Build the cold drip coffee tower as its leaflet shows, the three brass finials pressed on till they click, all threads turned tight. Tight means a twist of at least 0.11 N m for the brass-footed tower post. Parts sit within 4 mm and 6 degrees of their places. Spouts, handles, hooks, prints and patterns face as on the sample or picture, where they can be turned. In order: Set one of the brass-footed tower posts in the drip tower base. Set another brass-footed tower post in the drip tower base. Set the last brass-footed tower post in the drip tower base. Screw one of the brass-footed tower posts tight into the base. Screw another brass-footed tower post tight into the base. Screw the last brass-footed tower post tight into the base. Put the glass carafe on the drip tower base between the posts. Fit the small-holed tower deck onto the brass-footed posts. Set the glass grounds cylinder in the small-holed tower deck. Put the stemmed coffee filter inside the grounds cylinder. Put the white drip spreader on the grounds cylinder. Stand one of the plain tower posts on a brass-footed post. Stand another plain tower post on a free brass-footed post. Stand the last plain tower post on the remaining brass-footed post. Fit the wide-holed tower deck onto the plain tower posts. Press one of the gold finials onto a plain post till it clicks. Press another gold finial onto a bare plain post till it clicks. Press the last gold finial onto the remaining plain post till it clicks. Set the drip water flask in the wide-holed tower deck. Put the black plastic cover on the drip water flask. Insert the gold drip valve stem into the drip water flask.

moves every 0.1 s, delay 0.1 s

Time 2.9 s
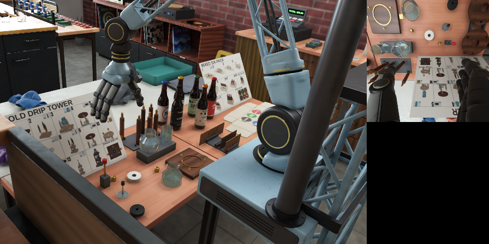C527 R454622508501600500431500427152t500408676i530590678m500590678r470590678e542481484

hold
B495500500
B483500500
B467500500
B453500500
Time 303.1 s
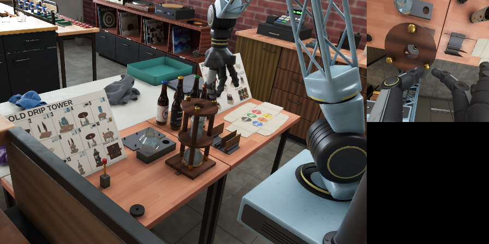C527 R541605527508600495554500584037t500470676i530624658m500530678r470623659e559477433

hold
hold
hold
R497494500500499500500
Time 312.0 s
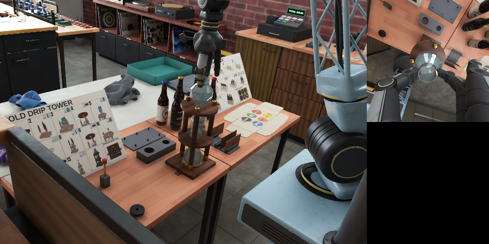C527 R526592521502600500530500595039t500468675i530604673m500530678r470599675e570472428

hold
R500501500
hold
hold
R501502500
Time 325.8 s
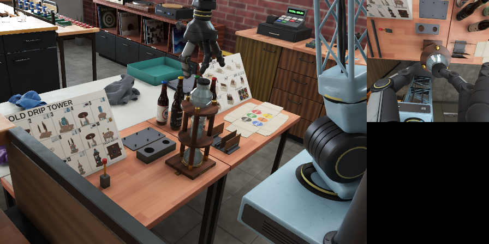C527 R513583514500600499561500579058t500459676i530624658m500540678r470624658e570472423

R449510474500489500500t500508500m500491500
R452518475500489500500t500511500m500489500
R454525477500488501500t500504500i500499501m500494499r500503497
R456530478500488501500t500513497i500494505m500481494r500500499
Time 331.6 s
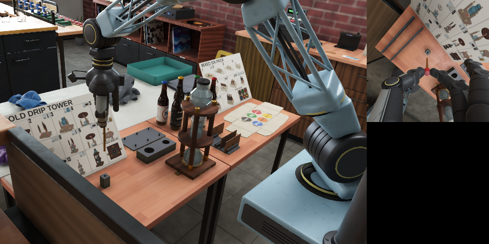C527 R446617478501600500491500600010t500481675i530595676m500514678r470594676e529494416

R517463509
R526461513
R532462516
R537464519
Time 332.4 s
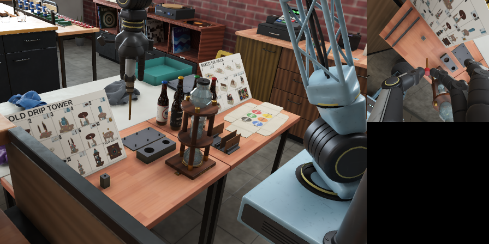C527 R470589491499600500491500600010t500481675i530595676m500514678r470594676e554478420

R542472522
R543472522
R543473521
R542473521
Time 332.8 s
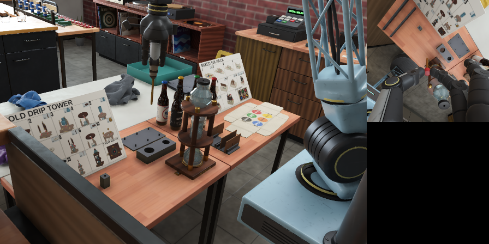C527 R489576501499600500491500600010t500481675i530595676m500514678r470594676e568473423

R542473522
R543473522501500499500
R543474521
R543474521
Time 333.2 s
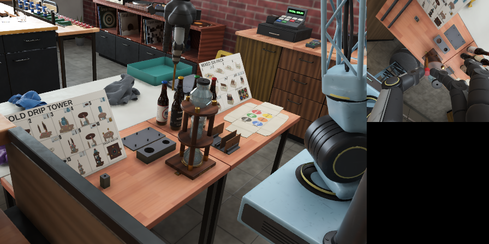C527 R506565511500600500491499600010t500481675i530595676m500514678r470594676e581469425

R542475522500500500500
R539479520
R535484517
R527493513
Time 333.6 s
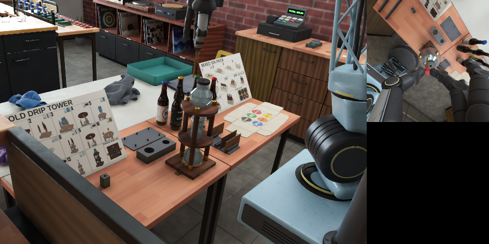C527 R521557518499600500491500600010t500481675i530595676m500514678r470594676e591468427

R518500510
R509502505
hold
hold
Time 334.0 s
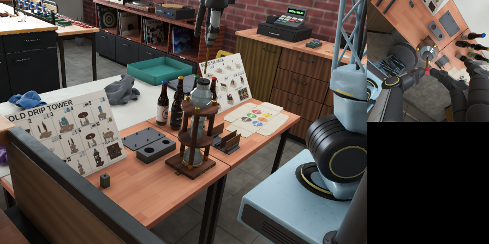C527 R527556522499600500491500600010t500481675i530595676m500514678r470594676e592468427

hold
R499505500
R498509500
R498512500
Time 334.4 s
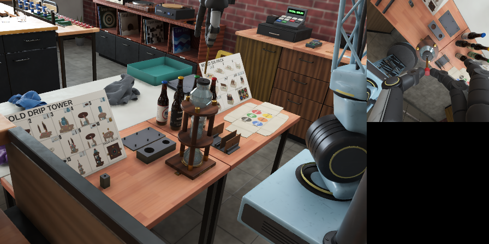C527 R527558522500600500491500600010t500481675i530595676m500514678r470594676e591468428

R499512500501500500500
R500509500
R500506500
R500505500
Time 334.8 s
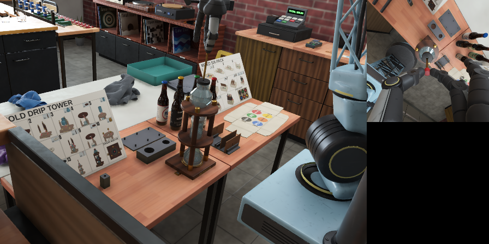C527 R527562522500600501491499600010t500481675i530595676m500514678r470594676e590468428

R500505500
R501505500
R500505500
hold
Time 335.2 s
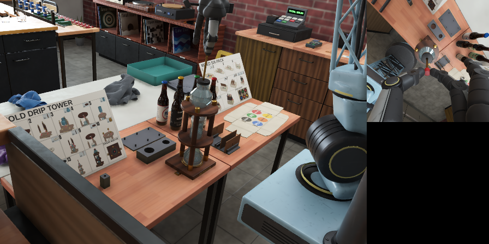C527 R527564522500600501491499600010t500481675i530595676m500514678r470594676e590468428

hold
hold
R501504500
R501510500e492501499
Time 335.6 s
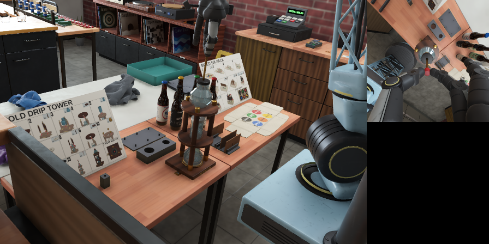C527 R527566522499600501491499600010t500481675i530595676m500514678r470594676e589468428

R500516500e490502499
R499519499
R501521500
R501522500
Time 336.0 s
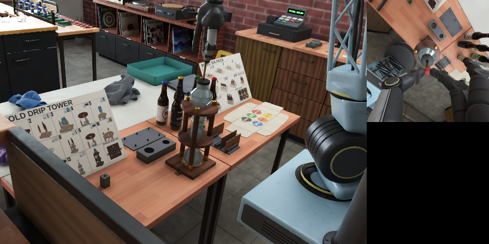C527 R527572522500600501491499600010t500481675i530595676m500514678r470594676e586469428

R500523500
R500523500
R500522500
R500520500500500500500
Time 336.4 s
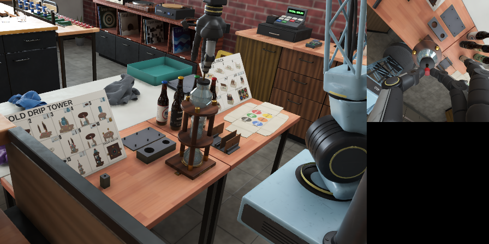C527 R527583522500600501491499600010t500481675i530595676m500514678r470594676e581470428

R500516500
R500513500t500510496i500499500m500485494
R500507500t500503499i500499500m500495498
R500502500t500499500i500501500m500501500
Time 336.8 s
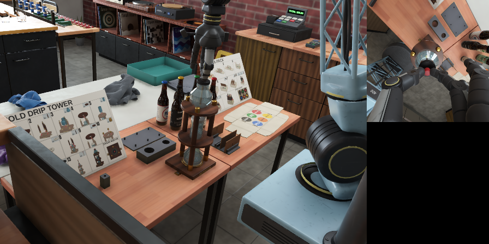C527 R527587522500600501491499600011t500480675i530594676m500515678r470594676e578470429

Ri500501500
Rt500499500
Rt500499500m500500499
Rt500498500i500503498m500502500r500504498
Rt500498500m500502500
